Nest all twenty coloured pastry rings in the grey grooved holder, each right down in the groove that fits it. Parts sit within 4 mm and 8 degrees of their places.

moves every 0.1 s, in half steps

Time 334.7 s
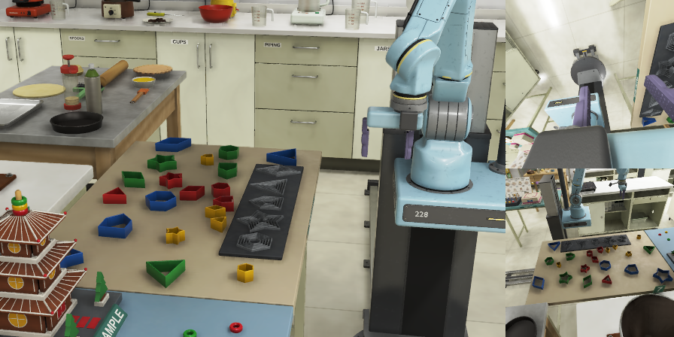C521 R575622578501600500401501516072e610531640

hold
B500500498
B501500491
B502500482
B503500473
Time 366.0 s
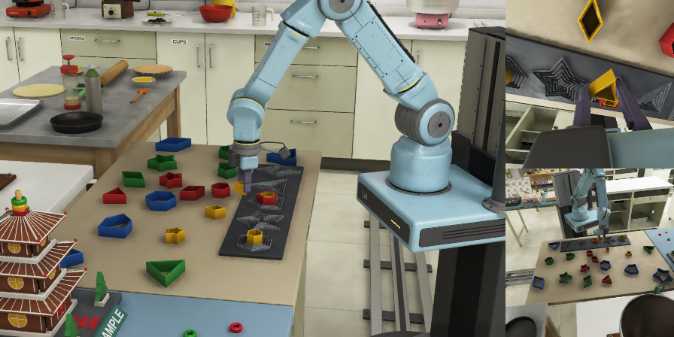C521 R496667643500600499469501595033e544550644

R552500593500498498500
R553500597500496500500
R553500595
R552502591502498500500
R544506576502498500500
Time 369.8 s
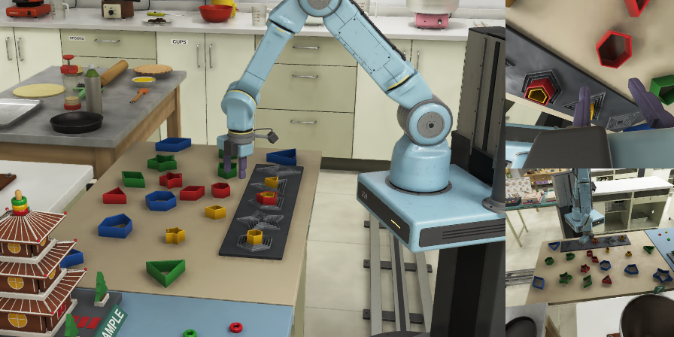C521 R490671673501600499435501576051e536553666

R456510492500482500500
R473510496500490502500
R490508498500496502500
R498504500
hold
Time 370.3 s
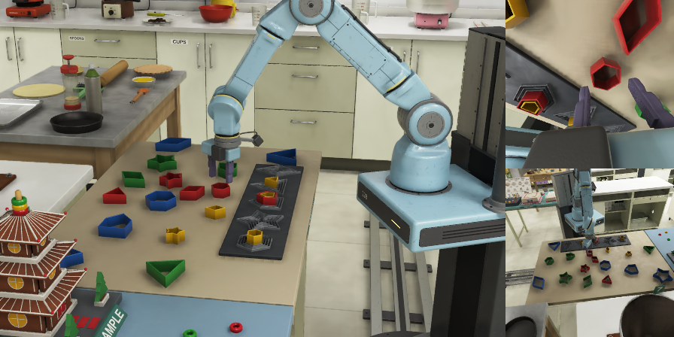C521 R484673672500600499428501569051e532557666

R500502500
hold
hold
R500508500
R500520500
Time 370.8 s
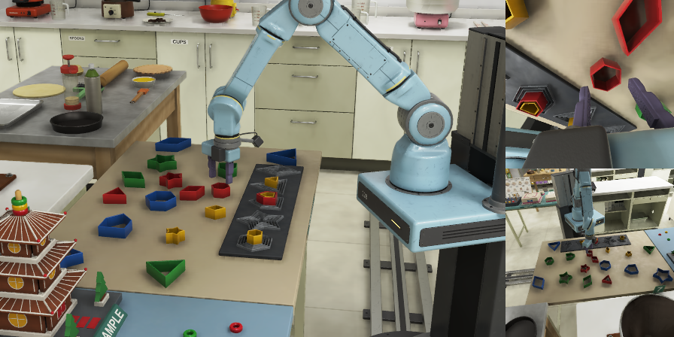C521 R484674672500600499428501569051e532557666

R500528500
R500528500500502500500
R498526502
R496518503
R498508502
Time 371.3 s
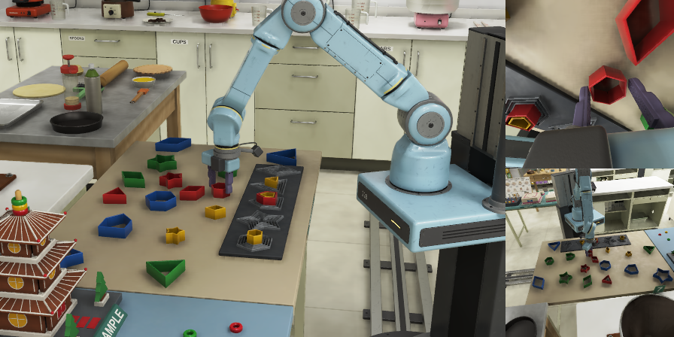C521 R483681672500600499429501570051e528561667

hold
hold
R500500500500500500489
hold
hold
hold
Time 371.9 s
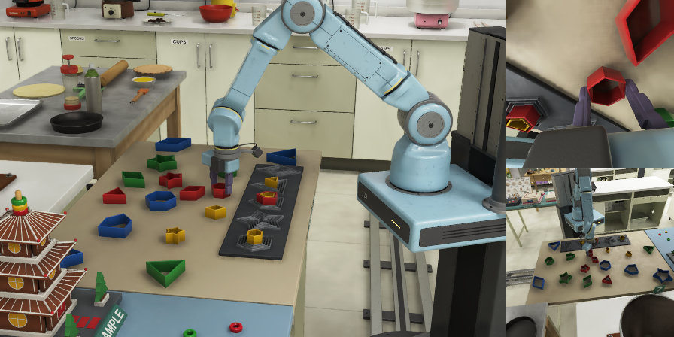C521 R483681672500600499429501570044e528562667

hold
R500500500500500500495
hold
hold
R500488500
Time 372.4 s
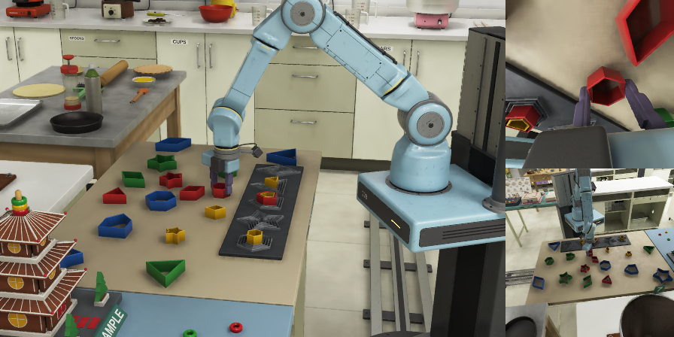C521 R483681672500600499429501570044e528562667

R500472500
R500454500
R502448498
R504456487500496500500
R508470474500492500500
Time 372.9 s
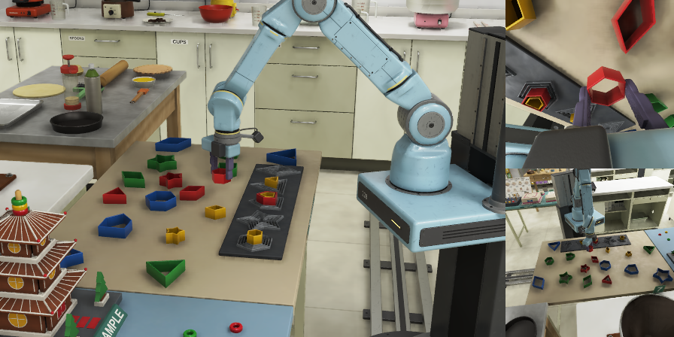C521 R484669670500600499427500569044e534555666

R515482449500486500500
R523488426500482498500
R532492402500476498500
R536498389500472500500
R538500387500472500500
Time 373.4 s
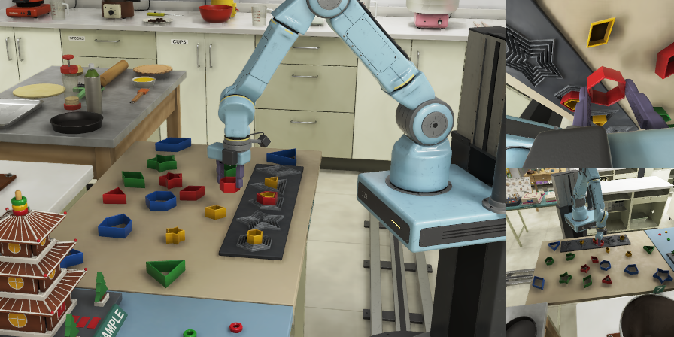C521 R490667650501600499416501554044e539551656

R537500383500472500500
R539500381500470500500
R537500383500470500500
R537502385500472500500
R535504394500474500500
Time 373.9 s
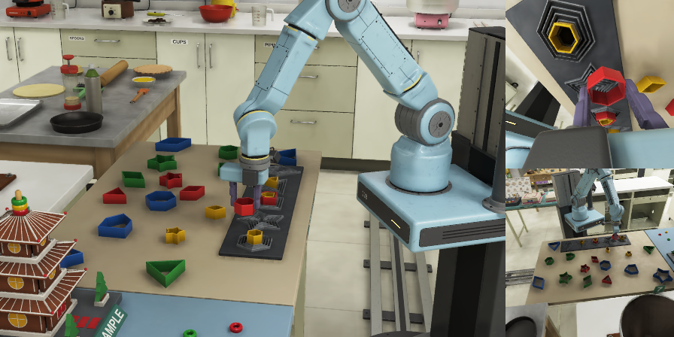C521 R502667616501600500404501527044e545551640

R531506408498476500500e516510447
R524508430498482500500e512510458
R514510455500490500500
R506512475500494500500
R502510490
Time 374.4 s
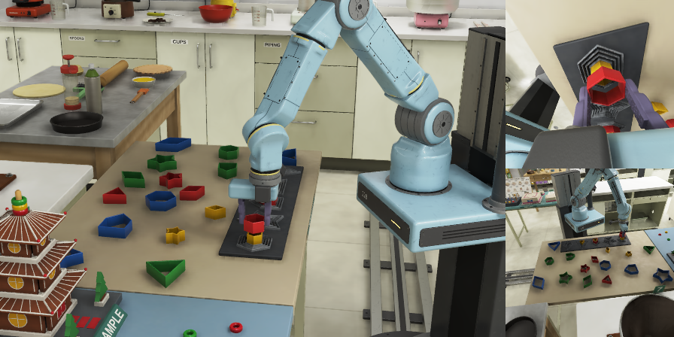C521 R507670602501600500401501515044e547553630

R501506496
hold
hold
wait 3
R500510502
R500522502500498500500
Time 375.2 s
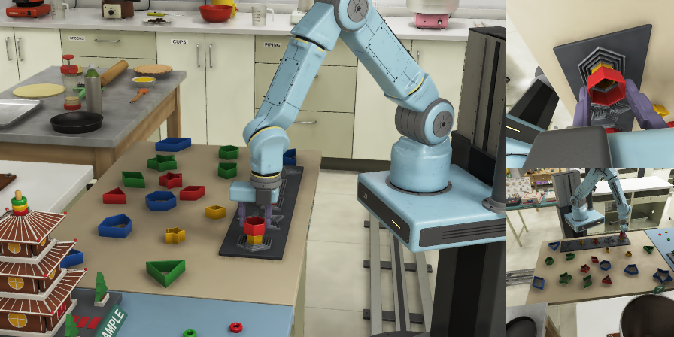C521 R507672602500600499401500515044e547554629

R500530502
R500530500
R500526500
R500518500
R500510500
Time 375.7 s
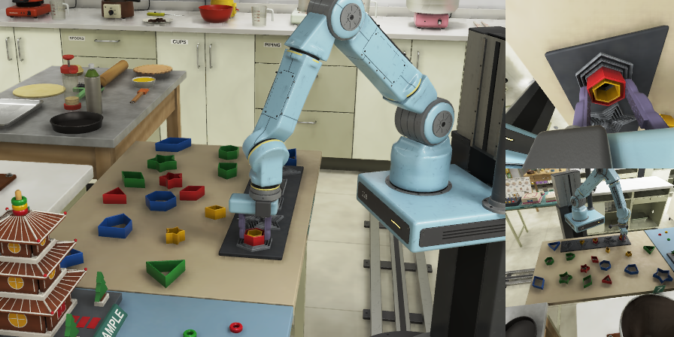C521 R507678602500600499401501514044e543558627

hold
hold
R500500500500500500510
R500500500500500500505
R502498500
R502492500
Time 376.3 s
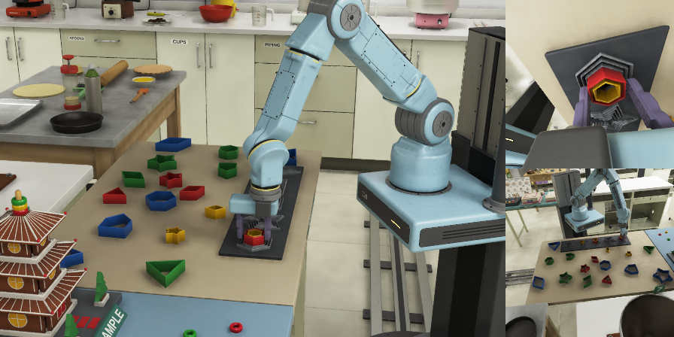C521 R507678602500600499401501514049e543558627

R502476500
R498464500
R486468504500496500500
R471478508500490500500
R446488516500482500500
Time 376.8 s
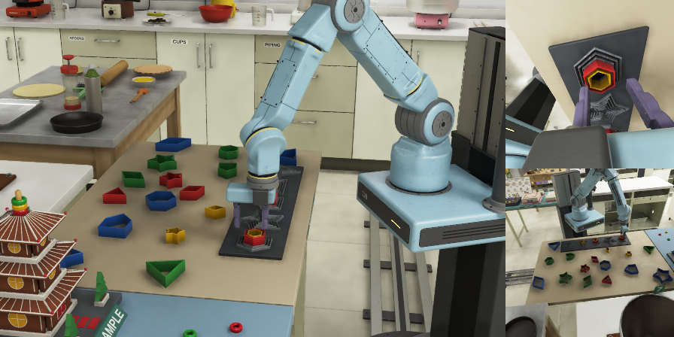C521 R505672602500600499401501512049e545555630

R420492522500476500500
R397496528500468500500
R383498532500462500500
R378500535500460500500
R384502534500462500500
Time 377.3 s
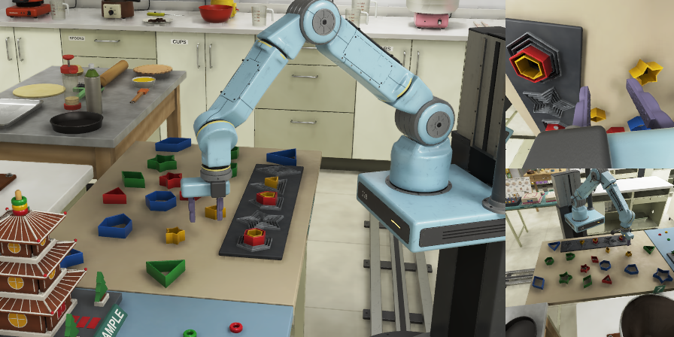C521 R480670609501600499401501484049e530565640

R403506529500468500500
R424510522500476500500
R451510513500484500500
R473510506
R488508502500496502500
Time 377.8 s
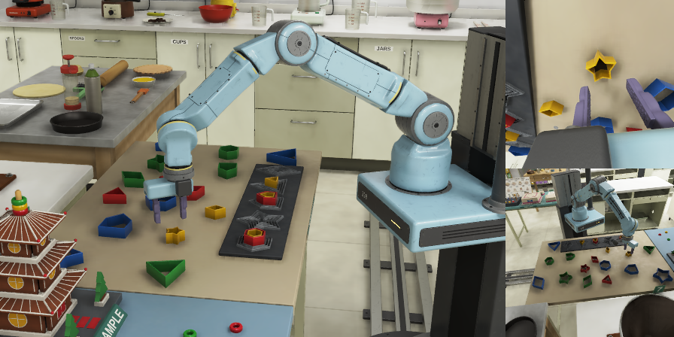C521 R459672615502600500408501461049e520577644

R496506501
hold
hold
hold
R500510500500502500486
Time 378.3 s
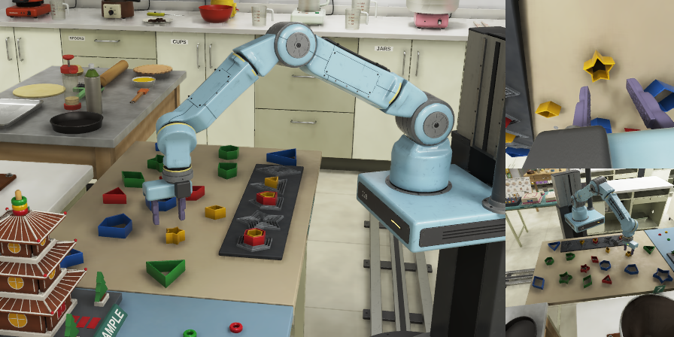C521 R458673615501600500408501460049e520578644

R500520500
R500528500
R500528498
R498526498
R496520499
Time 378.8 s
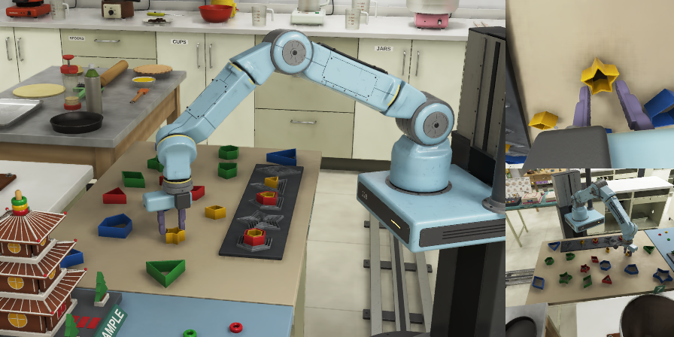C521 R458680614501600500408501461035e518582644

hold
hold
R500500500
hold
R500500500500500500488
hold
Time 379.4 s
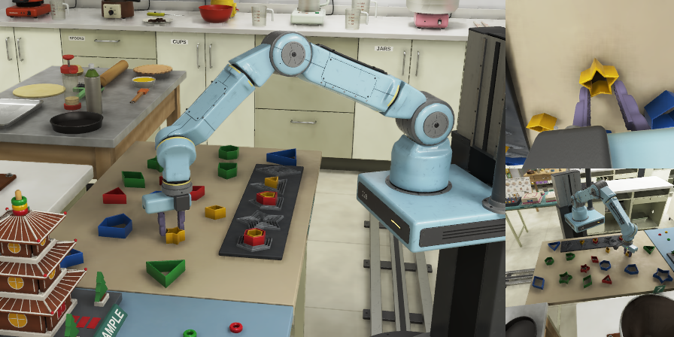C521 R457681614501600500408501461032e517583643

hold
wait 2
R500500500500500500495
hold
hold
R500490500
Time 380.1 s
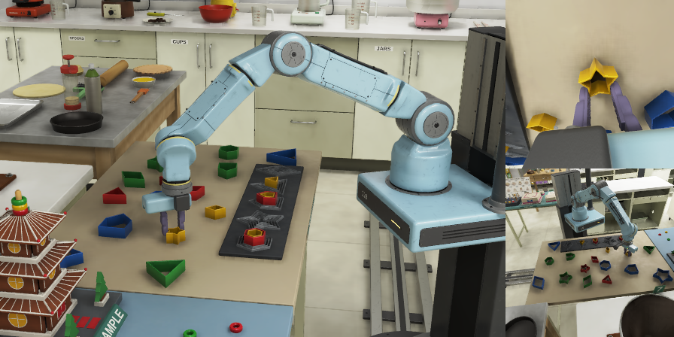C521 R458681614501600500408501461026e517583643

R500476500
R500458500
R502450502
R513454504500498500500
R528464512500494500500
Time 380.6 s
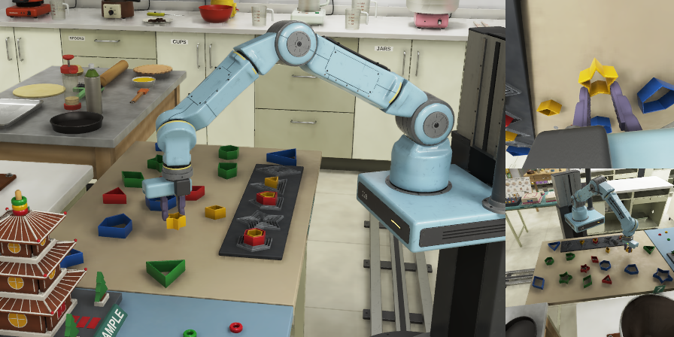C521 R458672615501600500408500461026e521576645

R552474523498490502500
R575482531499486504500
R595490538501480506500
R608496544501478506500
R612500548499478504500e558434526
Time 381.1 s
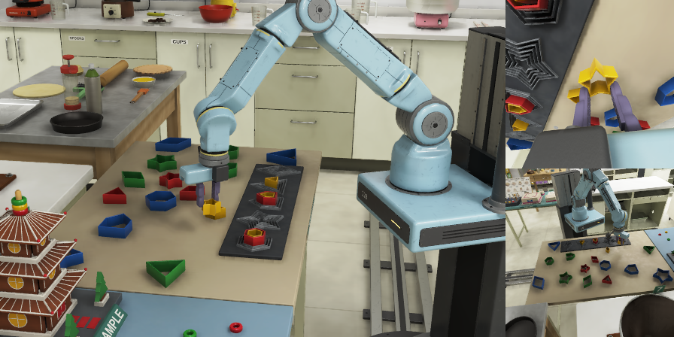C521 R480666624496600499415496447026e533558652

R615502549499478504500
R599508542499480504500
R577512531498484502500
R550516521500490500500
R528514512500494500500
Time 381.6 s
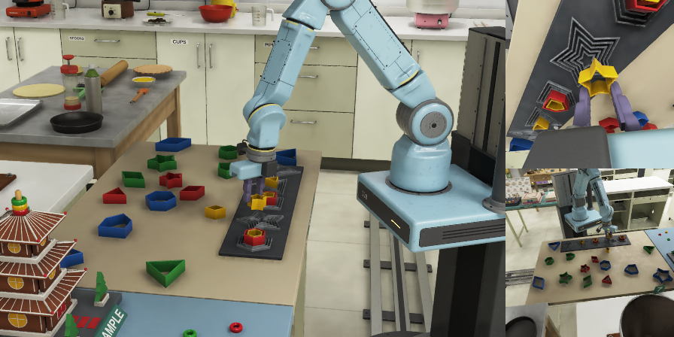C521 R502668634493600497425492435026e544548656

R513512504
R504508501
hold
hold
hold
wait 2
